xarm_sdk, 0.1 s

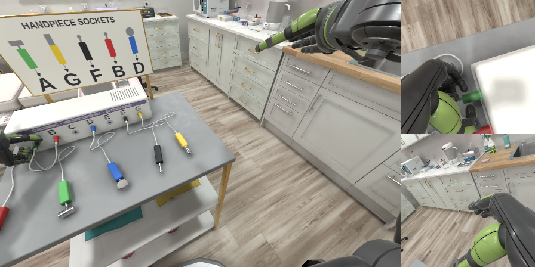R 444 -273 1216, 80 32 -50, 42 -90 9, 96, tips 15 -12 123, 21 106 124, 4 106 125, -13 107 122, -28 104 102. L 588 445 887, 57 -45 -69, 27 -69 67, 12, tips 17 -28 107, 18 -66 108, 6 -44 70, -10 -41 62, -22 -39 56. Base. Camera 102 -18 1306, 70 -17 -69, -23 -97 0
right.set_servo_cartesian([443.9, -273.5, 1216.1, 170.3, -59.6, 33.1])
right.set_gripper_position(850)
right.move_thumb(14.9, -12.0, 123.1)
right.move_index(21.1, 105.7, 124.2)
right.move_middle(3.9, 106.3, 125.3)
right.move_ring(-12.6, 106.7, 121.6)
right.move_little(-28.2, 104.4, 102.2)
left.set_servo_cartesian([587.9, 445.2, 886.8, 135.9, -15.8, 35.7])
left.set_gripper_position(109)
left.move_thumb(17.2, -27.7, 106.9)
left.move_index(17.9, -66.2, 107.6)
left.move_middle(6.5, -43.8, 69.9)
left.move_ring(-9.8, -40.8, 62.2)
left.move_little(-21.5, -39.2, 55.9)
base.move(0.0, 0.0, 0.0)

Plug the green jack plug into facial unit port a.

right.set_servo_cartesian([443.8, -273.3, 1216.1, 170.3, -59.7, 33.2])
left.set_servo_cartesian([581.7, 450.5, 894.7, 135.9, -15.8, 35.5])
left.set_gripper_position(103)
left.move_thumb(17.4, -28.0, 106.7)
left.move_index(17.7, -65.3, 107.5)
left.move_middle(6.5, -43.9, 73.4)
left.move_ring(-9.8, -40.4, 65.5)
left.move_little(-20.9, -39.0, 58.4)
